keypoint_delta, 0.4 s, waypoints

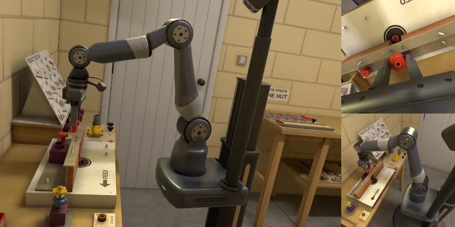R -282 347 1009, 0 100 0, 11 0 -99, 35. Base. Camera 542, 4 26 96, 99 -15 0

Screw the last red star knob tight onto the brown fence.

R482499382486500485516499512
